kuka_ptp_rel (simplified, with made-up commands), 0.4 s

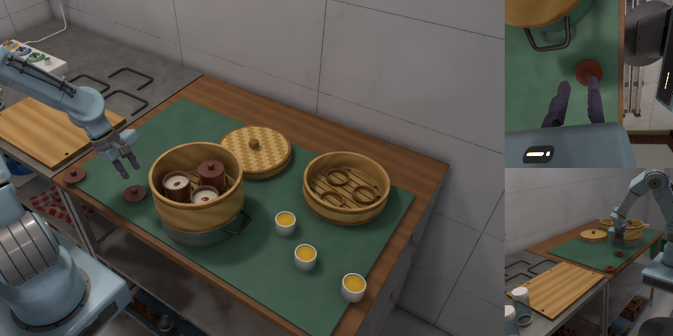R joints 103 -36 113 136 11 38 -107, 374 76 107, 4 -37 -93, -100 -7 -2, 29. Torso joints 481. Camera -89 -676 865, 59 44 -68, 58 -81 -3

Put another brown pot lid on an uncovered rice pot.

PTP_REL {A1 7.31, A2 -1.54, A3 8.77, A4 1.13, A5 8.56, A6 -4.96, A7 -0.84}
